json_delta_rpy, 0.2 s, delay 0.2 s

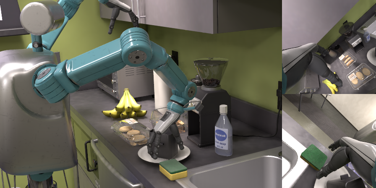R 399 -359 78, 7 -7 -100, -100 -4 -7, 94, tips 15 -8 124, 21 101 126, 4 101 125. L 409 29 466, 0 0 -100, -100 0 0, 96, tips 15 12 123, 21 -106 124, 4 -106 125. Camera -180 -1536 632, 37 89 -26, 92 -40 -5

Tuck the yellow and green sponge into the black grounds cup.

{"right": {"position": {"x": 0.4, "y": 0.1, "z": 0.2}}}
